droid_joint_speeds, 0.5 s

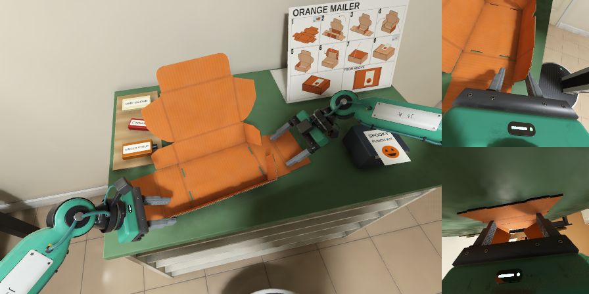R joints 55 51 -73 88 -61 55 -76, 598 -194 17, 1 77 -63, -100 1 0, 90. L joints 50 57 -68 104 -69 53 -65, 529 179 42, 0 -76 -65, -100 1 0, 46. Torso joints 660. Base. Camera 300 123 612, 52 -20 -83, -37 -93 -1

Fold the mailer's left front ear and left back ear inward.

[0.00, 0.00, 0.00, 0.00, 0.00, 0.00, 0.00, 0.18, 0.12, -0.31, -0.02, -0.27, -0.09, 0.06, 0.09, 0.58, 0.000, 0.000, 0.000, 0.000]
